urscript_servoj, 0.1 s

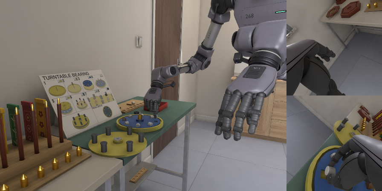R joints -19 29 106 44 -51 -28, 365 -359 57, 0 0 -100, 87 49 0, 5, tips 14 32 124, 22 60 125, 5 45 63, -12 43 56, -28 39 51. L joints 23 -11 88 -12 -74 0, 603 194 204, 0 0 -100, -100 0 0, 96, tips 15 12 123, 26 -105 124, 5 -106 125, -16 -106 122, -40 -102 103. Torso joints 573. Base. Camera 1047 419 360, -60 -78 -19, -79 61 1
servoj([-0.3339, 0.5131, 1.8542, 0.7708, -0.8951, -0.4913]) # right
rq_move(240) # right
set_thumb([0.014, 0.032, 0.124]) # right
set_index([0.022, 0.060, 0.125]) # right
set_middle([0.005, 0.045, 0.063]) # right
set_ring([-0.012, 0.043, 0.056]) # right
set_little([-0.028, 0.039, 0.051]) # right
servoj([0.3991, -0.2007, 1.5362, -0.2024, -1.2905, 0.0080]) # left
rq_move(0) # left
set_thumb([0.015, 0.012, 0.123]) # left
set_index([0.026, -0.105, 0.124]) # left
set_middle([0.005, -0.106, 0.125]) # left
set_ring([-0.016, -0.106, 0.122]) # left
set_little([-0.040, -0.102, 0.103]) # left
set_torso([0.573])
set_base([0.000, 0.000, 0.0000])

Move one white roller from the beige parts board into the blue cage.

servoj([-0.3368, 0.4973, 1.8407, 0.7476, -0.8782, -0.4760]) # right
rq_move(255) # right
set_thumb([0.016, 0.041, 0.121]) # right
set_index([0.021, 0.050, 0.121]) # right
set_little([-0.027, 0.040, 0.051]) # right
set_base([0.000, 0.000, -0.0002])
